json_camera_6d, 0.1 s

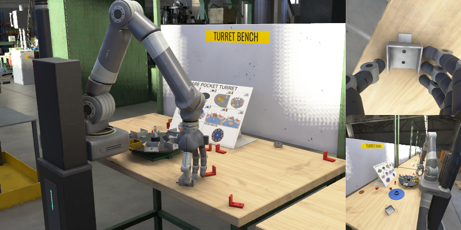R 68 220 1490, 3 97 23, 31 -23 92, 66, tips 0 -46 176, 30 43 178, 0 44 178, -30 43 178. Base. Camera 1450, -3 -97 -23
{"arm": {"position": [0.068, 0.220, 1.490], "rotation": [-0.950, -0.044, 0.311, 0.312, -0.228, 0.922], "gripper": 0.066, "thumb": [0.000, -0.046, 0.176], "index": [0.030, 0.043, 0.178], "middle": [0.000, 0.044, 0.178], "ring": [-0.030, 0.043, 0.178]}, "base": [0.000, 0.000, 0.000]}

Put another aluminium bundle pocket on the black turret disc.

{"arm": {"position": [0.068, 0.219, 1.490], "rotation": [-0.950, -0.044, 0.311, 0.312, -0.228, 0.922], "gripper": 0.061, "thumb": [0.000, -0.042, 0.176], "index": [0.030, 0.038, 0.178], "middle": [0.000, 0.040, 0.178], "ring": [-0.030, 0.040, 0.178]}, "base": [0.000, 0.000, 0.000]}
